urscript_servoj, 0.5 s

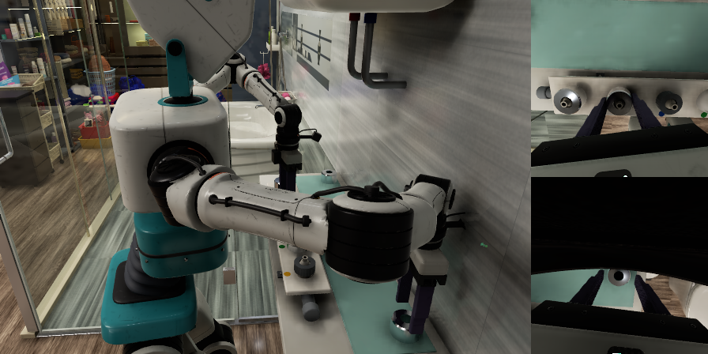R joints 106 57 -116 103 -84 75 -121, 455 -304 57, 0 0 -100, -26 -97 0, 72. L joints 114 49 -121 126 95 -71 72, 360 201 68, 0 0 -100, 0 -100 0, 57. Torso joints 345. Base. Camera 40 -802 614, 22 88 -41, 97 -25 -1
servoj([1.8500, 0.9904, -2.0322, 1.7988, -1.4717, 1.3159, -2.1158]) # right
rq_move(111) # right
servoj([1.9843, 0.8561, -2.1172, 2.1994, 1.6579, -1.2359, 1.2506]) # left
rq_move(142) # left
set_torso([0.345])
set_base([0.000, 0.000, 0.0000])

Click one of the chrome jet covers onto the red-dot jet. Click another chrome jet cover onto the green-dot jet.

servoj([1.8504, 0.9900, -2.0323, 1.7996, -1.4718, 1.3159, -2.1142]) # right
servoj([1.9842, 0.8561, -2.1165, 2.2000, 1.6577, -1.2365, 1.2514]) # left
rq_move(110) # left
set_base([0.000, 0.000, -0.0001])
